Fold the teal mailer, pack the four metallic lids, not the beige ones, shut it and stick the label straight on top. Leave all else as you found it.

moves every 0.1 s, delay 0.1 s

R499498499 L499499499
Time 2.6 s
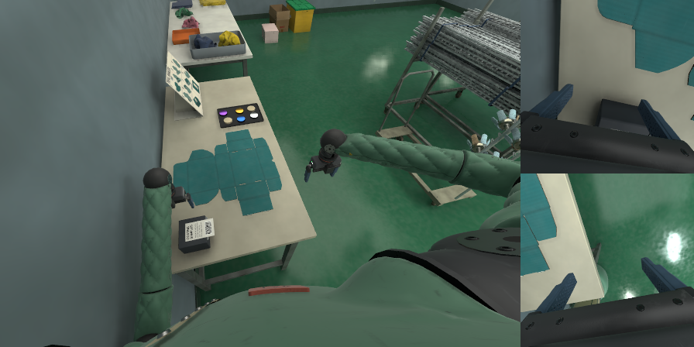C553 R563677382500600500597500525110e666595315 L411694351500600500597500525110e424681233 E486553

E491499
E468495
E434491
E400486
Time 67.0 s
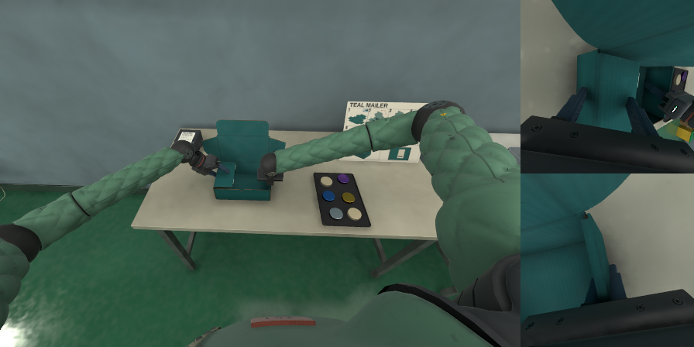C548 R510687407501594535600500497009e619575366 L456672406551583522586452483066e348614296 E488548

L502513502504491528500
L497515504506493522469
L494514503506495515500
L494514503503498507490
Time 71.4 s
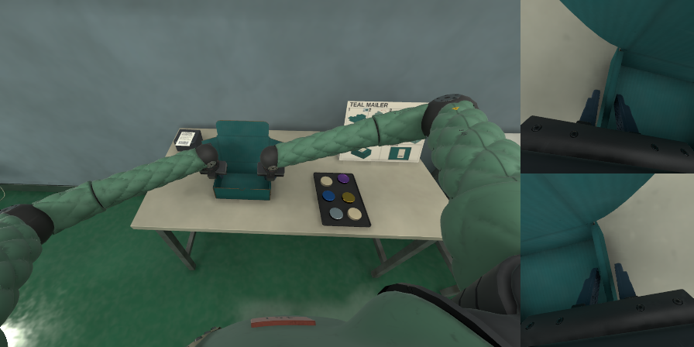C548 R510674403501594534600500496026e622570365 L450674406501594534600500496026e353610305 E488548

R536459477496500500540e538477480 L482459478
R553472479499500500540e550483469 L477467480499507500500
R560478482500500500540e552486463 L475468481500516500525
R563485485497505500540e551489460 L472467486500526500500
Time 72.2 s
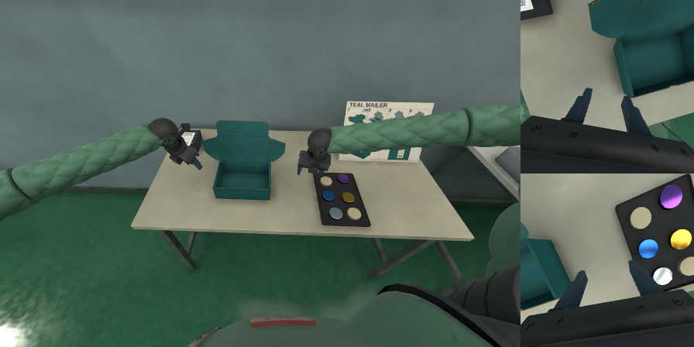C548 R556654390502598518596503472070e663555333 L428643397520595524579499439051e330586292 E488548

R563508490487528504500 L467478523501539499500
R548526491489523504500 L469482523501539499500
R526543495492516502500 L472483522501538499500
R511539497495509501500 L472484520501539499500
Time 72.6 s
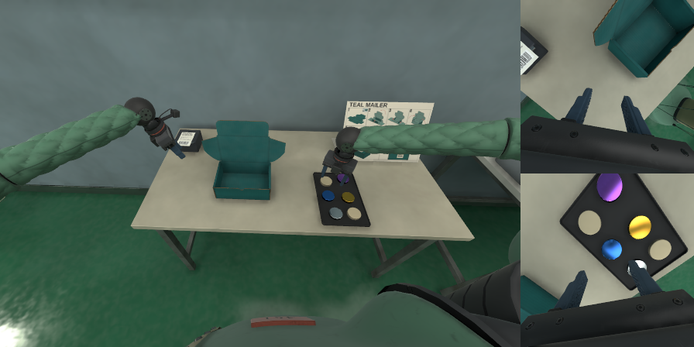C548 R576665388500600501582501442070e671557322 L415635407531594511535499406051e329581295 E488548

R502518498 L475486518502539499500
R500502498 L483490510502528500500e511493518
L493494502501513500500e508497512
hold
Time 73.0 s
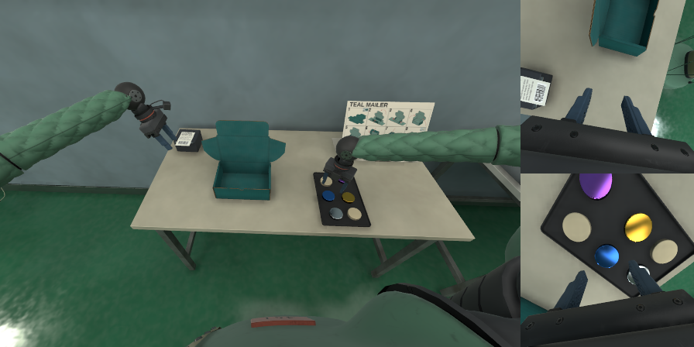C548 R577670387500600500580500440070e671558321 L408631412534594499496500400051e332578298 E488548

hold
hold
hold
hold
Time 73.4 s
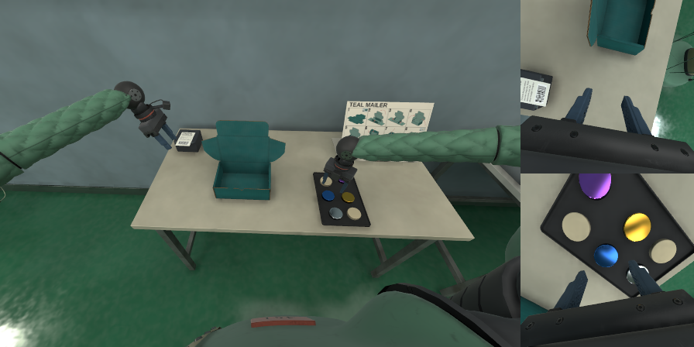C548 R577670387500600500580500440070e671558322 L408631412534594499496500400051e332578299 E488548

R498498499
L499499499
hold
hold
R500518500e490505514
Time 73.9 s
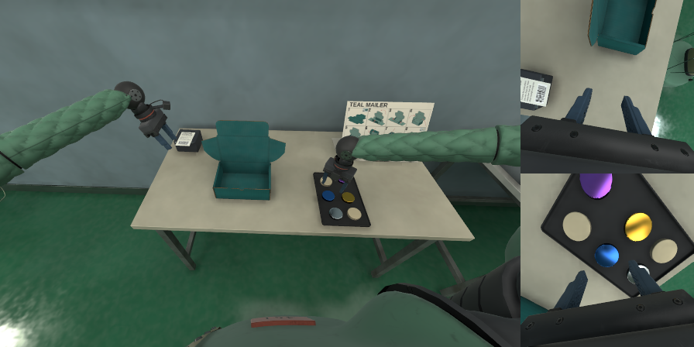C548 R577670387500600500580500440070e670558322 L408632412534594499496500400051e332578299 E488548

R501537501e485511520
R500541500
R500532499
R500519499
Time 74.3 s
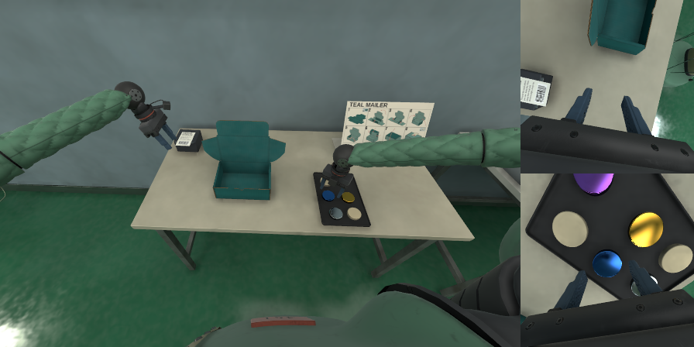C548 R577682388500600500580500440070e667561326 L408632412534594499497500400051e332578299 E488548

R500510498501501500478
hold
hold
hold
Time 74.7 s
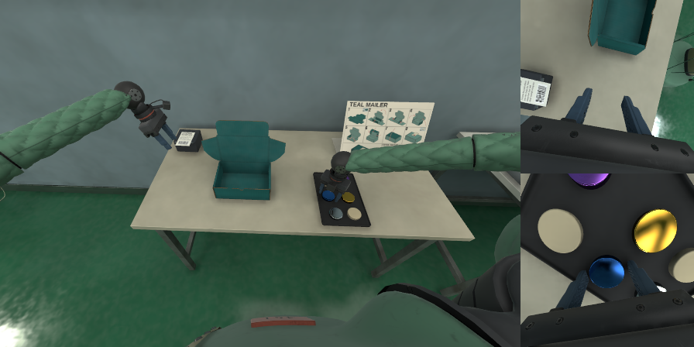C548 R577688387500600500579500439055e666564328 L408631412534594499497500400051e332578299 E488548

R499497500
R499487500
R500473499
R500454498500500499490e506486494
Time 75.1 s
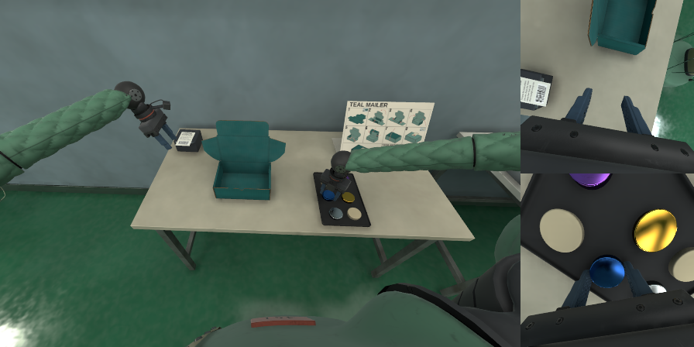C548 R577686388500600500580500439055e666564327 L408632412534594499497500400051e332578299 E488548

R497442498500498499500e506482494
R484442500500493500500e499485503
R470449502500487500500e490488516
R453466504499484500500e476495534
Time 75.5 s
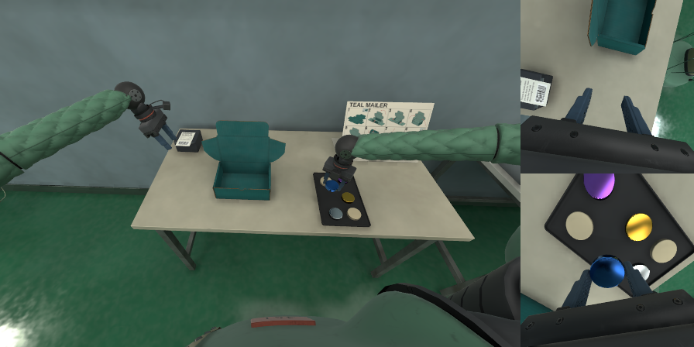C548 R575666388500600501582500443054e670557323 L408632412534594499497500400051e332578299 E488548

R443480505499483500500e464500546
R437491505500483500500e458503550
R437497505501483500500e454502550
R437499505500484500500
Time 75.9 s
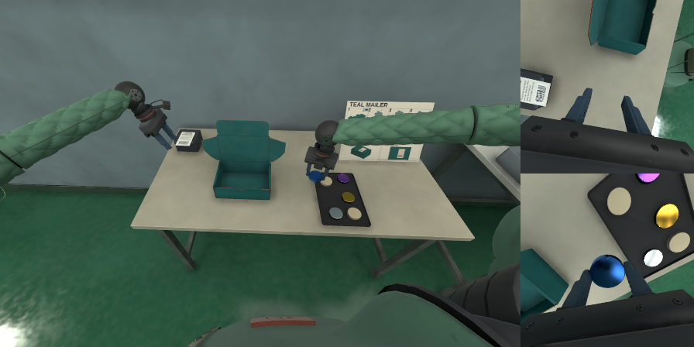C548 R553656390500600500593500464054e659555338 L408632412534594499497500400051e333578299 E488548

R438500506500484500500
R437502508500483500500e446508544
R438503510500484501500e441507542
R437503511500490501500e442506538
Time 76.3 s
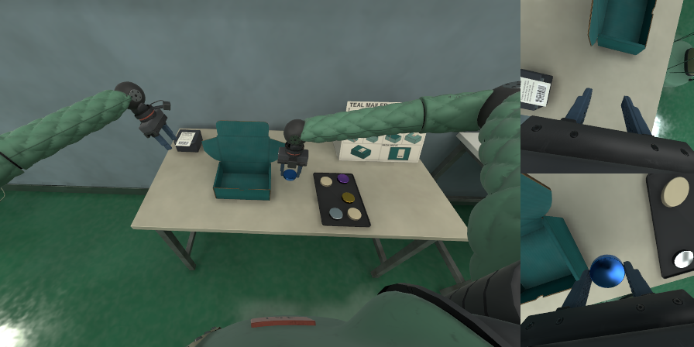C548 R527657393501600500599499488054e639557356 L409632412534594499497500400051e333578299 E488548

R437503512
R439504513501500500500
R439504514e439513527
R439504514e435511525
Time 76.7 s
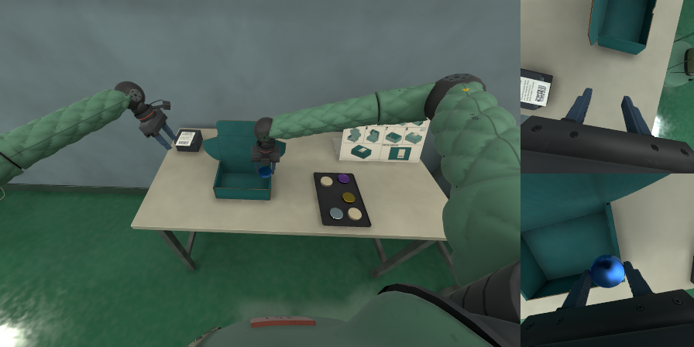C548 R497659399500600500600500496054e610560372 L409632412534594499497500400051e333578298 E488548

R440504514e436511521
R440505514e436514517
R444504513e439516513
R466502507e461511507
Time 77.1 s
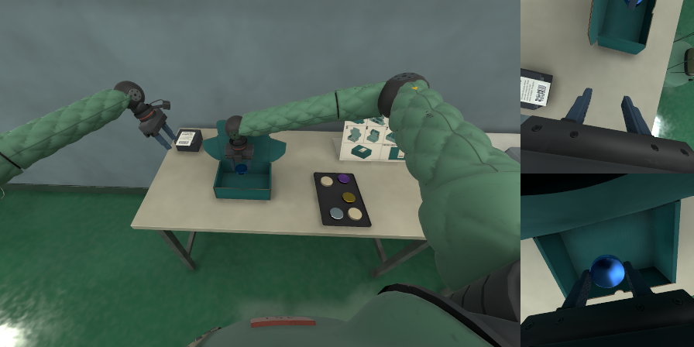C548 R472662405501600500600499496054e586564379 L409632412534594499497500400051e333578298 E488548

R489500503
hold
R504498499
hold
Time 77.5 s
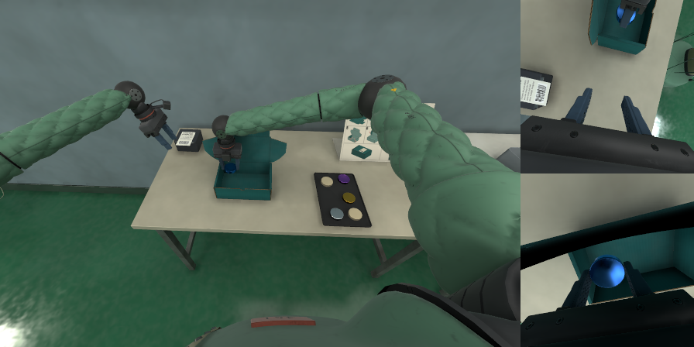C548 R466662406500600500600500496054e583564379 L409632411534594499497500400051e334578298 E488548

L500499499
R501499499
R502499499
hold
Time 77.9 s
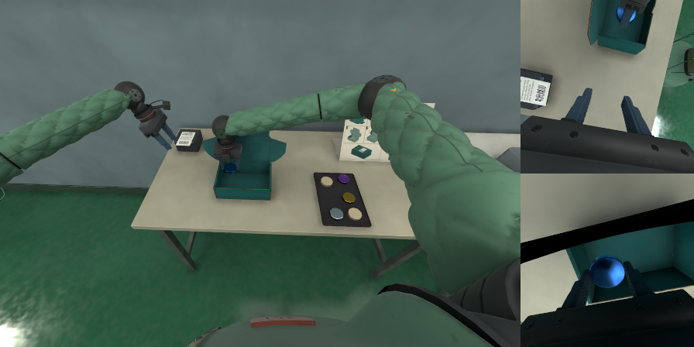C548 R466662406500600500600500496054e583564379 L409632412534594499497500400051e333578298 E488548

R503498499
hold
hold
R501520499
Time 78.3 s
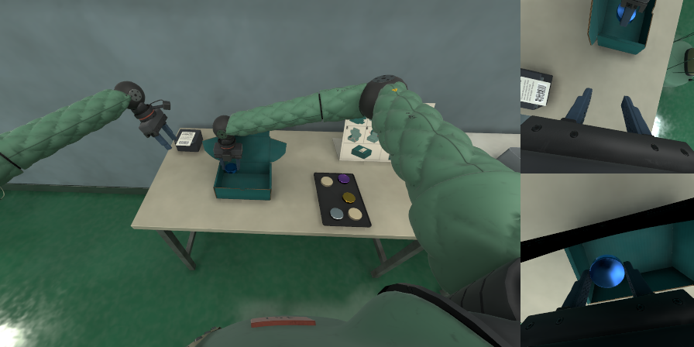C548 R467662406500600500600500496054e583564379 L409632411534594499497500400051e333578298 E488548

R501542499e486529498
R501552499e484534497
R500544500e485528497
R501535498e487525497
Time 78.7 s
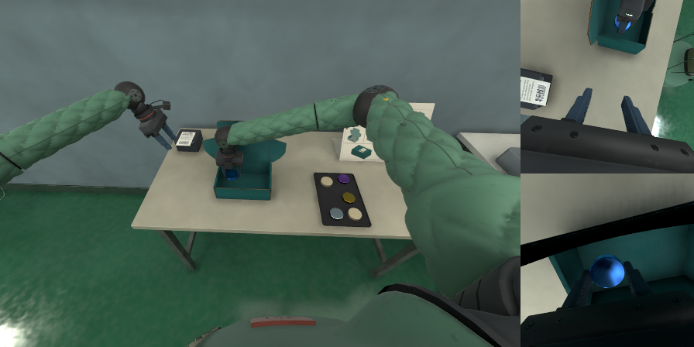C548 R467676406501600500600499496054e581572379 L409632412534594499497500400051e333578298 E488548

R502523498e489518498
R502512500
R501505500500500500512
hold
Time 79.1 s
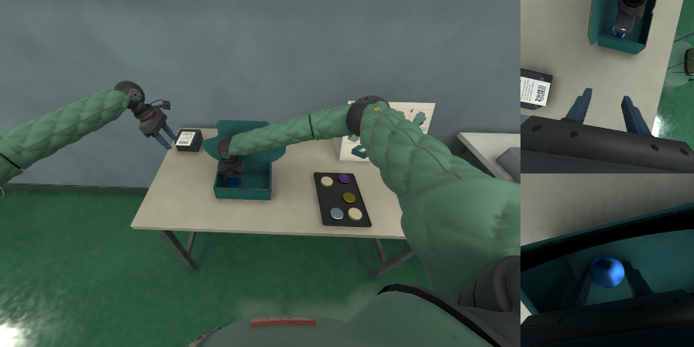C548 R467687406500600500600500496054e578578377 L409632411534594499497500400051e333578298 E488548

hold
hold
R501496499
R501480499
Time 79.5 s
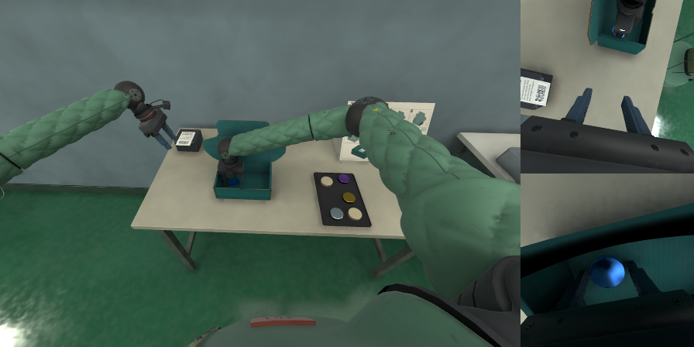C548 R467688406500600500600500496066e578578378 L409632412534594499497500400051e333578298 E488548

R501461499
R501446499e505475504
R505444497e509473503
R525458493e525480498
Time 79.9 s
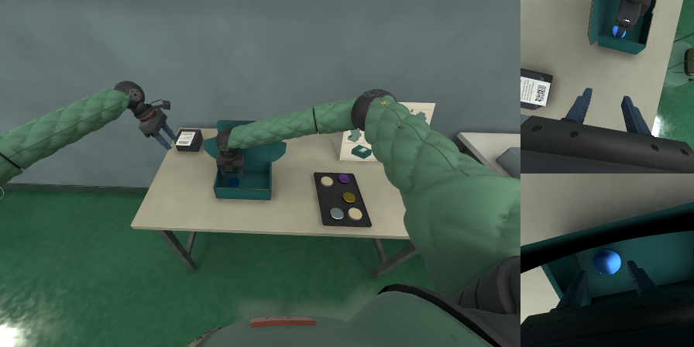C548 R467672406500600500600500496066e583568379 L409632411534594499497500400051e333578298 E488548

R549478488e543487492
R563489485e552492487
R564489484e553492484
R564489483e555494480
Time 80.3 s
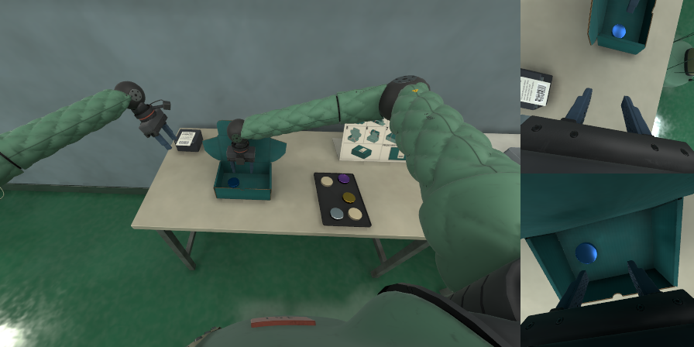C548 R486663401500600500600500496066e606562373 L409632412534594499497500400051e333578298 E488548

R562490482500500500503e552494478
R561490482e552493475
R561490481e551494472
R561491479e550494469
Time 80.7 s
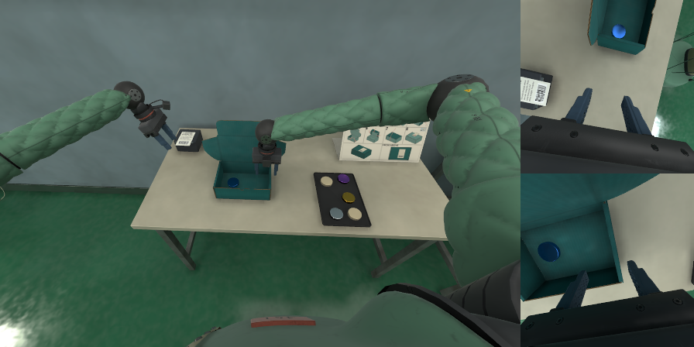C548 R512658395500600501600500496069e630558362 L409632412534594499497500400051e333578298 E488548

R561492478e547494467
R561493476e548495463
R559493474e546497460
R557494473e543498458
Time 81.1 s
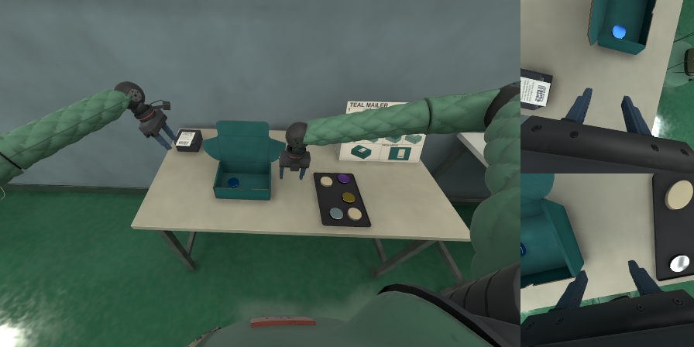C548 R537655385500600501600500496069e652555345 L409632412534594499497500400051e332578298 E488548

R557495472e542495455
R557497470
R557498469
R556505469
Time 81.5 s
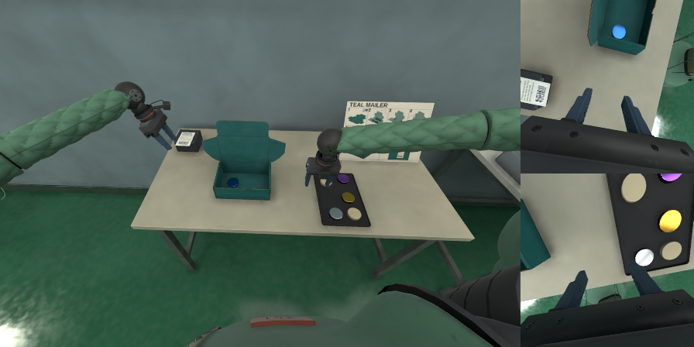C548 R558654376500600501600500496069e667554328 L409632412534594499497500400051e332578299 E488548

R552513471
R536530479
R520544489
R506533496e493507513
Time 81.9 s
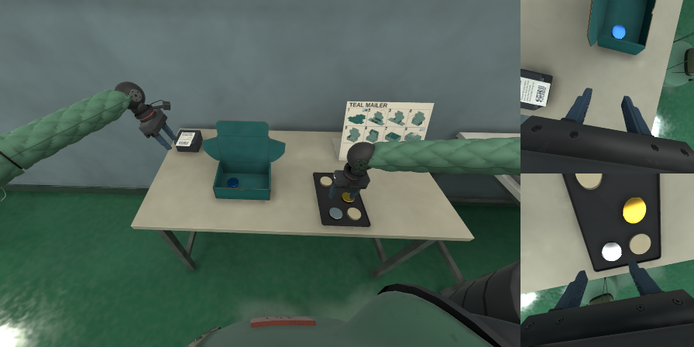C548 R579664365500600501600500496069e678556309 L408632413534594499497500400051e332579300 E488548

R501513499
hold
hold
R499497497500500500500
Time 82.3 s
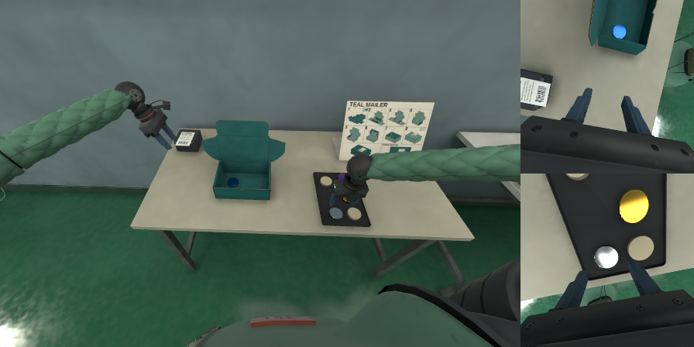C548 R580670364500600500600500496069e678556309 L408632412534594499497500400051e332578299 E488548

hold
R499509499
R499528500
R499539500
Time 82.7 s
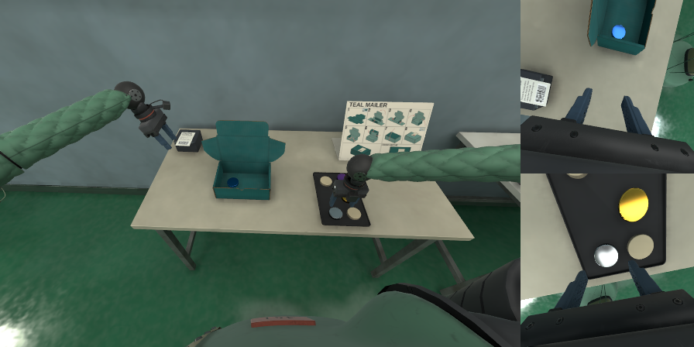C548 R580673364500600500600500496069e677558312 L408631413534594499497500400051e332578300 E488548

R499536499
R499525498e489507518
R499514498
R500505499500500500478
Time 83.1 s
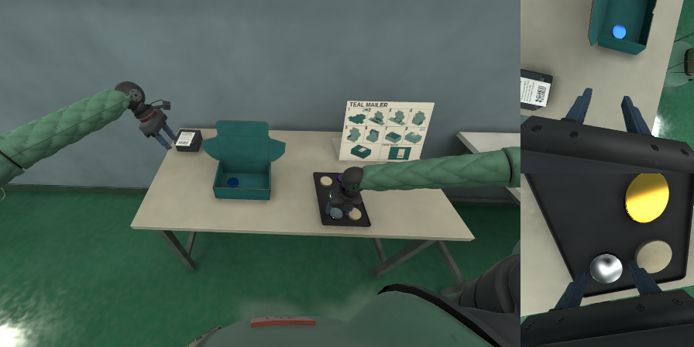C548 R580687364500600500600500496069e674561316 L408632412534594499497500400051e332578299 E488548

hold
hold
hold
R499499499
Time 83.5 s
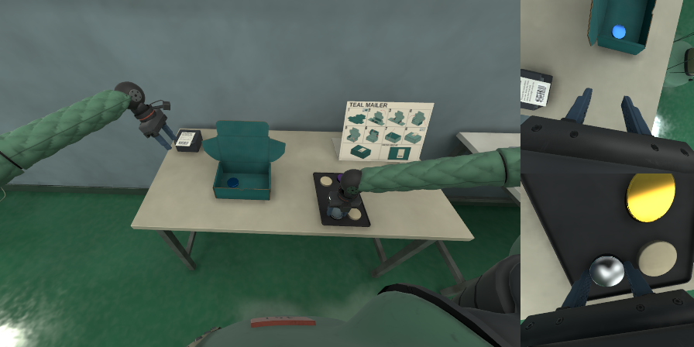C548 R580688364500600500600500496055e673561317 L408632412534594499497500400051e332578299 E488548

hold
R499492499
R499481499500500500490
R500464499
R500449498
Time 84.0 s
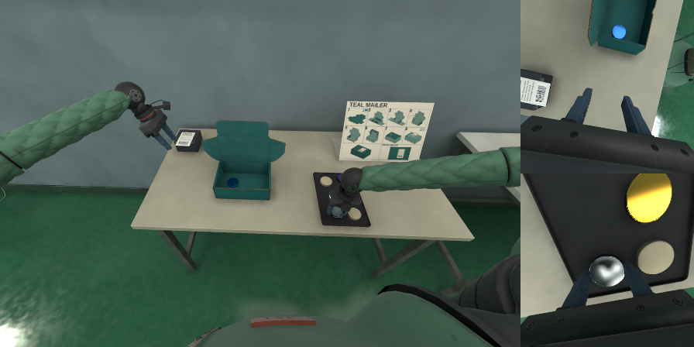C548 R580683364500600500600500496054e676559313 L408632412534594499497500400051e332578299 E488548

R492442502
R480446508e495487511
R466458517e482491533
R454473524e471495550
